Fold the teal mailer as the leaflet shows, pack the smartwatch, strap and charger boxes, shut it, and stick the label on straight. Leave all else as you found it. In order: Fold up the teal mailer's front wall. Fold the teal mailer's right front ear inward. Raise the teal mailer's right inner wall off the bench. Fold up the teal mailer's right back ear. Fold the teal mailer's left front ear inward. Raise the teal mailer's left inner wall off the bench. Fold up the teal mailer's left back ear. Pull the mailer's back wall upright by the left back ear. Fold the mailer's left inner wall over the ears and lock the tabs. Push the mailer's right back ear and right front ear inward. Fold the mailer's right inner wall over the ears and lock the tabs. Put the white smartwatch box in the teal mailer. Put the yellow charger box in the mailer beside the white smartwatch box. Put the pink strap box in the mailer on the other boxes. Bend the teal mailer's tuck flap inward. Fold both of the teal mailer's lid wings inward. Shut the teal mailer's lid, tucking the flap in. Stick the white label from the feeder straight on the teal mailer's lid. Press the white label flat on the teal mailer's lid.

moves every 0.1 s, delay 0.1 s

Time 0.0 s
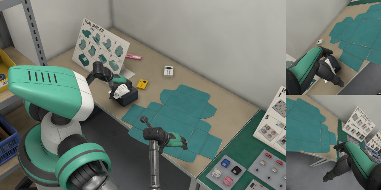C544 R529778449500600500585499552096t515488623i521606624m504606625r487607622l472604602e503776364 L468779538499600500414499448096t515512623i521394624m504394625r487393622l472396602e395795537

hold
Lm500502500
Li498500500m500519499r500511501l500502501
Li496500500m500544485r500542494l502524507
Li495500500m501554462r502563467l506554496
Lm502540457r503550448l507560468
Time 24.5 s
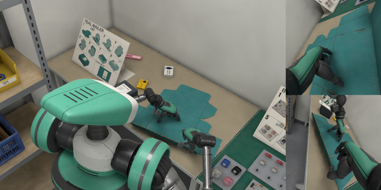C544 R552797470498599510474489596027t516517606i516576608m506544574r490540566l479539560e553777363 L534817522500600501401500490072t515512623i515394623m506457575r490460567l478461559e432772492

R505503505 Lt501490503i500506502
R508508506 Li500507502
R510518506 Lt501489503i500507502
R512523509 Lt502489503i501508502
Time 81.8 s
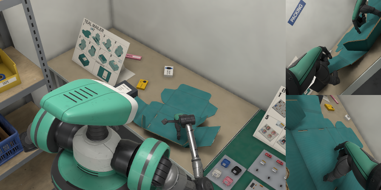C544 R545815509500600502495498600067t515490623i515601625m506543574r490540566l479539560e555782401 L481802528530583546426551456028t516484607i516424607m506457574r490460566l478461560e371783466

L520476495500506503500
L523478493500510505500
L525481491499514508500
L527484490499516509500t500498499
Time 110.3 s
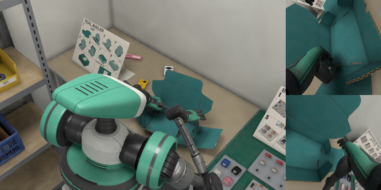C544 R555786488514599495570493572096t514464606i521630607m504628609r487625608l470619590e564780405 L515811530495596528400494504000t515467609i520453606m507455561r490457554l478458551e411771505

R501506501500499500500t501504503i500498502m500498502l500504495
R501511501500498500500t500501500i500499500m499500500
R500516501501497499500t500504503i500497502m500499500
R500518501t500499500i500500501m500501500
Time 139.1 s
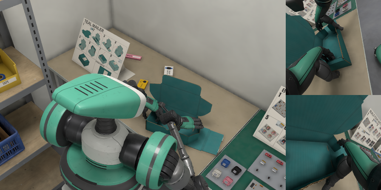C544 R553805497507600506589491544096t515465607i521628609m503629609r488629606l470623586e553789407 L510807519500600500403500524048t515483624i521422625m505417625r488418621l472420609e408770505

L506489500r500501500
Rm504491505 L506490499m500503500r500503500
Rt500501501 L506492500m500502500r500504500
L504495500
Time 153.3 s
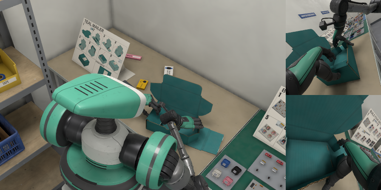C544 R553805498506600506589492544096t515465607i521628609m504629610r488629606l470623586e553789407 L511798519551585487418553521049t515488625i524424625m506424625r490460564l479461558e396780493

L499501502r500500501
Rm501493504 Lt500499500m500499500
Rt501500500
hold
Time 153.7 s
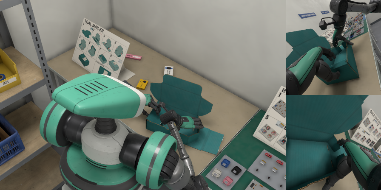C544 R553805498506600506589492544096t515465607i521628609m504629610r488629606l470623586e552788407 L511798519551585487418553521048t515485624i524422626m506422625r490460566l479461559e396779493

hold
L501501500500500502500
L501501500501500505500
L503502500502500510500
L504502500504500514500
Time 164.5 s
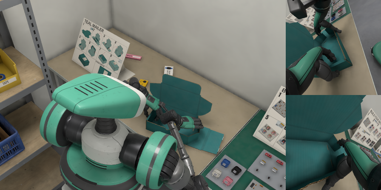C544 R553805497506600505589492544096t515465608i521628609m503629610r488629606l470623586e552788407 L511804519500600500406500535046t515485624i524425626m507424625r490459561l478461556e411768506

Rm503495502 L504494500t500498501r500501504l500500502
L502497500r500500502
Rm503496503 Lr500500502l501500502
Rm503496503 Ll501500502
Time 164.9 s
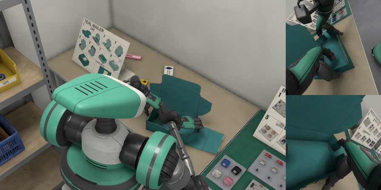C544 R553805497506600505589492544096t515465607i521628609m503628609r488629606l470623586e552788407 L512802518500600500406500535046t515484625i523423625m506423625r490460566l479461558e412768507

Rt500501501 Lr500500501
Rm504496503
hold
Lt500497499i500503500m500502500
L499497501t500495499i500502500
L498492502t500487498i500506499m500506499r500499498l500499498
L495486504t500499500i500501500m500501500r500499500l500500501
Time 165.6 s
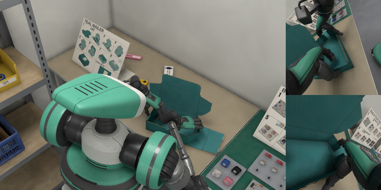C544 R553805497506600505589492544096t515465608i521628609m504629609r488629606l470623586e552788407 L511801519500600500406500535037t515478624i523426625m506426625r490460566l479461559e412767507

L493483505t500503500r500500501l500500501
L490485506t499506501
L489489508
L488494509t500501500
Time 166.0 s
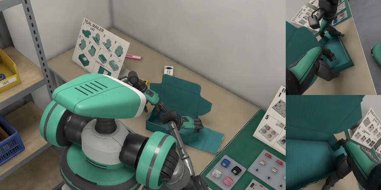C544 R553805497506600505589492544096t515465608i521628609m504629609r488629606l470623586e552788407 L508795521500600500406500535040t515481624i523426625m506425625r490460566l479461560e409765508

L489497508
L491502506
L495506504
Rt500501500 L498509503
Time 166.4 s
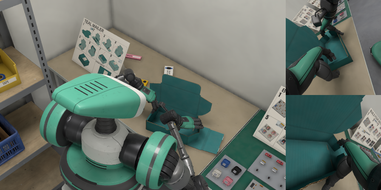C544 R553805497506600505589492544096t515465608i521628609m504629609r488629606l470623586e552788407 L504795523500600500406500535040t515481624i523426625m506425625r490460566l479461560e406765508

L500510502
Rm503496504 L500510501e497500500
L500510500
L500512501
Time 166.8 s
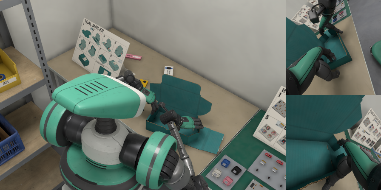C544 R553805497506600506589492544096t515466608i521628609m504629610r488629606l470623586e552789407 L504797523501600500406501535040t515481624i523426625m506426624r490460566l479461560e406765508

Rt501500500 L500514501m500499502
Rt500499500 L499515501m500498503
Rm503495502 L498515501
Lm500494505
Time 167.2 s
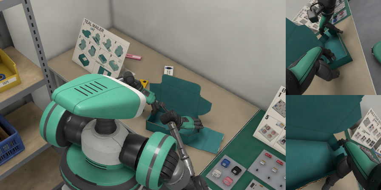C544 R553805497506600506589492544096t515465608i521628609m505629610r488629606l470623586e552789407 L505798523503600500406502535038t515481624i523426625m506430621r490460566l479461560e405766507

Rm502495502 Lm500493506
Lm500492507
Lm500490507
Lm500489507
Rm501495503 Lm500488507
L497516502m500487507
Lm500487507
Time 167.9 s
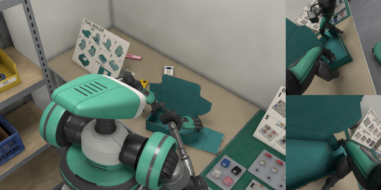C544 R553805497506600506589492544096t515465608i521628609m505629610r488629606l470623586e552789407 L504798523503600500407503535038t515481624i523426625m506430623r490460566l479461560e405766507

L498518502m500486507
hold
Rm500495503
Lm500485507
hold
Lm500484507
Rm500495502 Lt500503500i500497500m500481506
R500502502 Lt500509500i500492500m500473505
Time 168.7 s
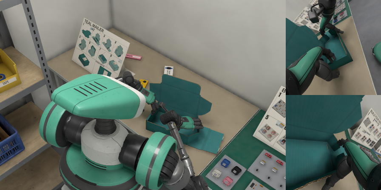C544 R552805497506600505589492545096t515465608i521628609m504629610r488629606l470623586e552789407 L504798523504600500407503535039t515481624i523425625m506429623r490460566l479461560e405766507

R500500501 Lt500514500i500487500m499465503
R500496500 Li500489500m499462502
R502491498m500501500e505497501 Li500493500m499462501
R506485496m500504499 L502515500m499462501
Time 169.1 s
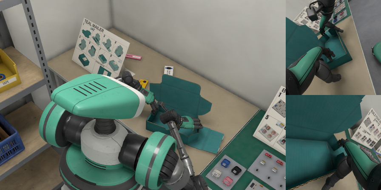C544 R551803496505600504589494545096t515465608i521628609m504624612r488629606l470623586e553788407 L503798524503600500406503535063t515494624i524412625m507422622r490460566l479461560e404766507

R512481493m500504498 L503512499m498462501
R518479491 L504507499m498463500
R519476489 L503492500m500506500
R514478489 L499484499m501522502
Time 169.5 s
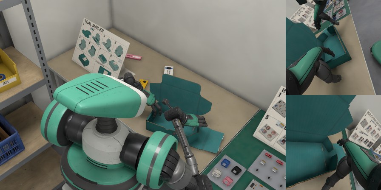C544 R558795493504600504589495545096t515465608i521628609m504628610r488629606l470623586e557786406 L504800524500600499406500535081t515495624i524411625m505388623r490460566l479461560e406766508

R509484492 L499484498m501521502
R505493496 L502487498500499500500m501511501
R503498499 L509490497
L521495494500497500500m500502500
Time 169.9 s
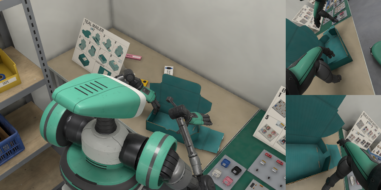C544 R560790491504600504589495545096t515465608i521628609m504628610r488629606l470623586e558785406 L505794523500600500406500534070t515495624i524411625m506410626r490460566l479461560e407764509

L533499489500495500500
L542504484500494500500
L544506484500494500500
L536512486500495500500
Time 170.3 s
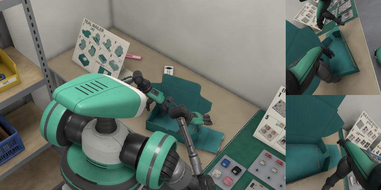C544 R560790491504600504589494545096t515465608i521628609m504628610r488629606l470623586e558785406 L520795518499600499404500527070t515495624i524411625m506411626r490460566l479461560e419765509

L526517491501496500500
L512524495
L504528498
L500530500500500499500
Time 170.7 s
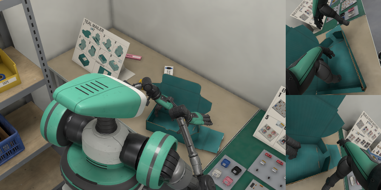C544 R560790491504600504589494545096t515465608i521628609m504628610r488629606l470623586e558785406 L527803515499600500403499524070t515495624i524411625m506411626r490460566l479461560e424768506

L500529500
L499526500
L499521500
L500515500
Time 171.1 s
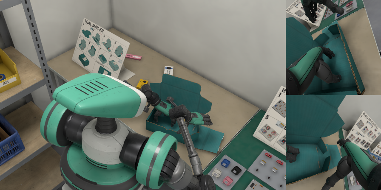C544 R560790491504600504589495545096t515465608i521628609m504628610r488629606l470623586e558785406 L527814515500600499403500524070t515495624i524411625m506411626r490460566l479461560e424771504

L500511500
L500508500
L499508501
Lt500500501
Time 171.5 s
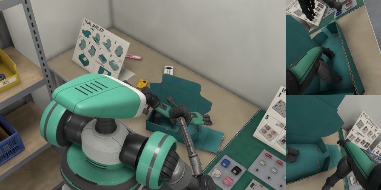C544 R560790491504600504589494545096t515465608i521628609m504628610r488629606l470623586e558785406 L527815515501600500403501524069t515496624i524411625m506412625r490460566l479461560e424772503

L498508501m500498501
hold
Lm500497501
hold
Rt500501501i500499501
Rt500505504i501494505m500497503r500492504l500500501 Lm500496501
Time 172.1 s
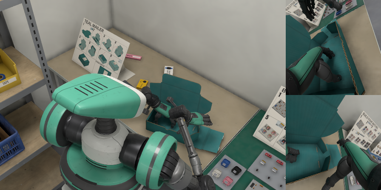C544 R560790491504600504589494545096t515466608i521628609m504628610r488629607l470623586e558785406 L527815515500600500403500524069t515495625i524411625m506412625r490460566l479461560e424772503

Rt501511510i502487511m501490509r499459509l501480515
Rt499517512i502481513m502483513r501421487l505442517 Lt500501500
Rt499517510i502487508m502487510r502426463l508422488
Rt501512506i501489505m501487507r501458456l507442458 Lm500495501
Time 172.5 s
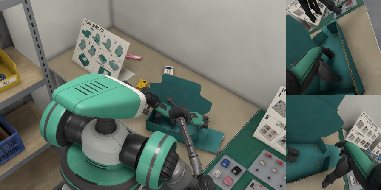C544 R560790491504600504589494545096t514482621i523611622m506614622r489551596l476563601e558785406 L527815515500600500403500524069t515495625i524411625m506412625r490460566l479461560e424772503

Rt501506502r501489475
Rr501498489l501497483
Rr501500495
Rr500501497l501500498 Lm499494501
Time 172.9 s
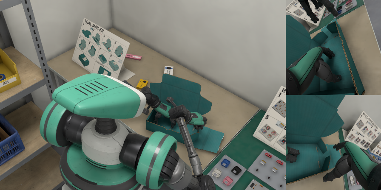C544 R560790491504600504589494545096t515488623i524606624m506606625r490540568l479538563e558785406 L527815515500600500403500524069t515495625i524411625m506412625r490460566l479461560e424772503

Rr500500498 Lt499501499
hold
Rl500500499 Lt500502499
Rl500500499 Lt500502500m500494501
hold
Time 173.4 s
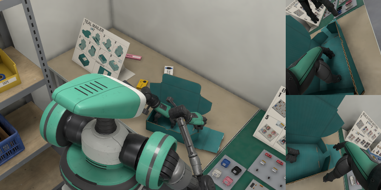C544 R560790491504600504589494545096t515488623i524606624m506606625r490540566l479539560e558785406 L527815515501600500403501524070t515495624i524410625m506411625r490460566l479461560e424772503

Lm500493501
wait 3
Lt499502501
hold
Lm499493501
hold
Lt500498500i500502500m500500501r500500499
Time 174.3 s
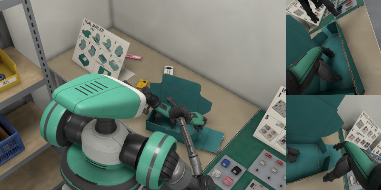C544 R560790491504600504589494545096t515488623i524606624m506606625r490540566l479539560e558785406 L527815515500600500403500524070t515495625i523411625m506409625r490460566l479461560e424772503

Lt500492500i500504500m500504500r500500497l500500498
Lt501486499i500507500m500508499l501500497
Lt501485499i500506500m500509499r500500497
Lt500488500i500503500m500506500r500500497l501499497
L499509500t500493500i500502500m500499500r500500497
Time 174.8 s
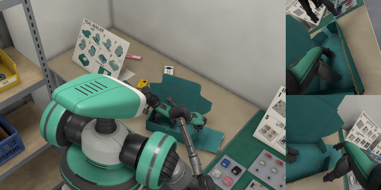C544 R560790491504600504589494545096t515488623i524606624m506606625r490540566l479539560e558785406 L527815515500600500403500524061t515491624i524413625m506417624r490460562l479461556e424772503

Lt500497500i500501500m500497500r500500497l500500498
Lt500499500i500500501m500496500l500500498
Lt500500501i500499500r499499499l500499499
Lm500498501r499499500
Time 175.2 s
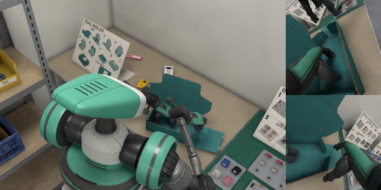C544 R560790491504600504589494545096t515488623i524606624m506606625r490540566l479539560e558785406 L527815515500600500403501524063t515492624i524414626m506413625r490460560l479460554e424772503

Lt500501500i500498500r500499502l500500502
R502501501500499500500t500511502i500492501m500496500 Li500498500m500499500
R503501502500496500500t500517502i500486501m500490500 Lt500502499r500500503l500501503
R506501502499491500500t500517501i500486500m500488500 Lm500498500
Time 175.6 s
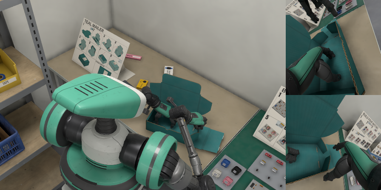C544 R561790491504600505588494547087t515497624i524597625m506601625r490540566l479539560e559785405 L527815515500600500403500524065t515493624i524413625m506413625r490459562l478460556e424772503

R510502503499486500500t500513500i500488500m500488500 Lt500502500r500500502
R513503503499482501500t500512500i500488500m500488500 Ll501500501
R515503503499480501500t500507500i500488500m500488500 Lr500500501
R515503503498480501500t500506500i500495500m500488500
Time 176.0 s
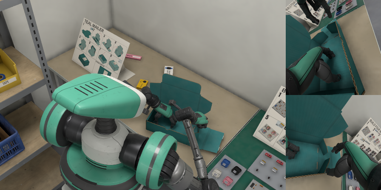C544 R565791492503600504575496566055t515513624i524581625m506585625r490540566l479539560e563782399 L527815515500600500403501524065t515493624i524413625m506412625r490459564l479460558e424772503

R515503504499480500500i500496500m500495500e514487483
R514503504499480500500t500503500m500495500 Lr500500501l500501501
R514503503499480501500t500501500m500498500
R515503503499480501500t500511499i500494500m500493499r500500498l500501498
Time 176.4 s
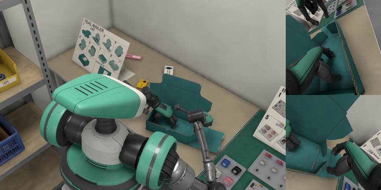C544 R571792493502600502554497584046t515516624i524577625m506578625r490540566l479539560e568777393 L527815515500600500403501524065t515493624i524413625m506412625r490459565l479461559e424772503

R515503503499480501500t499500500i500499500m500499500r500500499l500500499
R515504504499480501500t500499500i500501500r500500501
R515503504499480501500r500500501l500500501
R514504503499481500500
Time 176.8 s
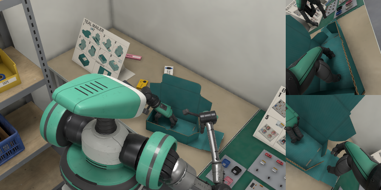C544 R576793494500600501529499596043t515518624i524576625m506576625r490540566l479539559e571773390 L527815515500600500403501524065t515493624i524413625m506412625r490459565l479461559e424772503

R512508503499484500500
R509514503499488500500
R505521502500493501500
R500524502
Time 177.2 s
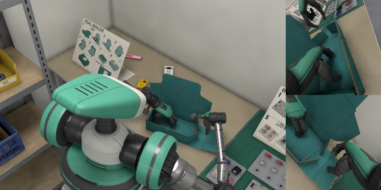C544 R580798495500600500511500599044t515517624i524576625m506576625r490540566l478539560e572772390 L527815515500600500403500524065t515493624i524413625m506412625r490459565l479461559e424772503

R494522504
R488516507
R482509509
R480504511
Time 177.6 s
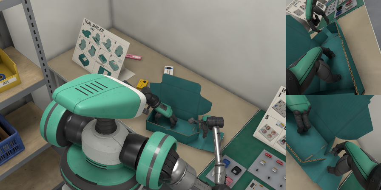C544 R575805497500600500511500599044t515517624i524576625m506576625r490540566l478539560e570775390 L527815515500600500403500524065t515493624i524413625m506412625r490459565l479461559e424772503

R480501511
R481501510
R483500509
R485500508
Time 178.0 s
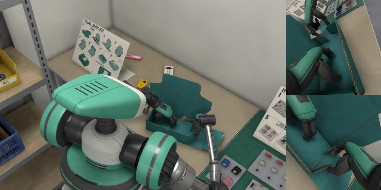C544 R568805500500600500511500599044t515517624i524576625m506576625r490540566l478539560e568777394 L527815515500600500403500524065t515493624i524414625m506412625r490459565l479461559e424772503

R489498506
R494496504
R501492501
R505488499
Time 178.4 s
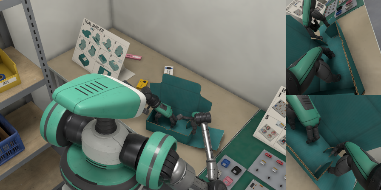C544 R565803502500600500511500599044t515517624i524576625m506576625r490540566l478539560e567778396 L527815515500600500403501524065t515493624i524413625m506412625r490459565l479461559e424772503

R507483498
R508479498
R509476497500499500500
R513478495500497501500
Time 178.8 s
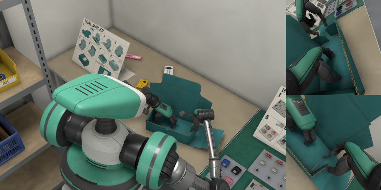C544 R568794500500600501510499599044t515517624i524576625m506576625r490540566l478539560e570775397 L527815515500600500403500524065t515493624i524413625m506412625r490459565l479461559e424772503

R521486491502493503500
R529496487504489505500
R536504484505485506500
R540508482506484507500
